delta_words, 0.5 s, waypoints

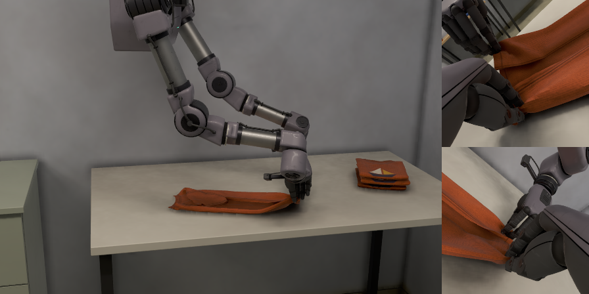R 239 666 1702, 14 96 26, 14 -28 95, 0, tips 15 42 125, 21 54 126, 5 53 127, -11 47 122, -28 48 109. L 257 712 1838, 0 100 -7, 0 7 100, 0, tips 14 -45 124, 21 -59 127, 5 -60 125, -11 -51 122, -29 -52 109. Base. Camera 730, 0 28 96, 100 -1 0

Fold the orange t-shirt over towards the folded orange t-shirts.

R left 7 up 13 tipaway 1 tipright 2t505533484i499480491m500489494r499501500l500501500 L left 7 up 26 away 3 tipnear 5 tipright 3t505469484i498522491m500509497r500499500l500499500 B500500500
